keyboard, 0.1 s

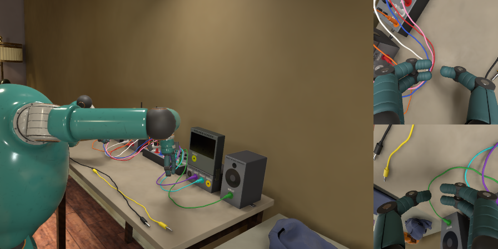R -27 443 1040, 17 98 -14, 9 13 99, 14, tips 0 -16 130, 12 15 131, -12 15 131. L -361 433 1410, 52 83 19, -21 34 -92, 13, tips 0 16 129, 12 -14 130, -12 -14 131. Base. Camera 554, 2 22 98, 100 -9 0

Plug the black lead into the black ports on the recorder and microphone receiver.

R> a4 s10 i1 e3 x1 L> a19 f1 w6 e2 j3
